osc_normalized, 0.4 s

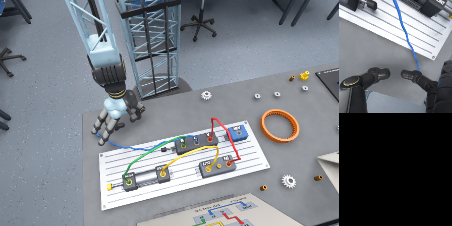R 501 -305 84, 13 -5 -99, 22 -97 8, 24, tips 0 -25 158, 30 122 159, 0 23 160, -30 125 156. Base. Camera 906 -273 781, -48 18 -86, 37 93 -2

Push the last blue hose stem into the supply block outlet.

[-0.101, -0.499, -0.146, -0.085, 0.114, 0.415, 0.69, 0.000, 0.000, 0.000, 0.000, 0.000, 0.000, 0.000, 0.000, 0.000, 0.000, 0.000, 0.000, 0.000, 0.000, 0.000]
